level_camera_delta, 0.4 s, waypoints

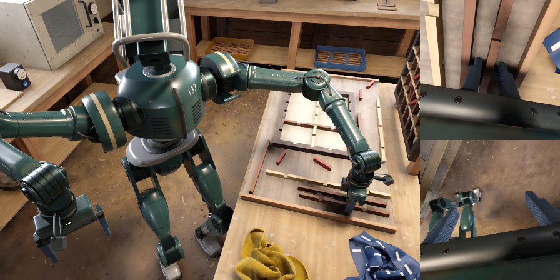R -330 645 384, 0 100 0, -85 0 -53, 110. L 423 889 642, 0 100 0, -33 0 -94, 26. Base. Camera 1715, -3 67 75, 100 5 0

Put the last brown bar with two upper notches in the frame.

L500500500500500500474 B500500500
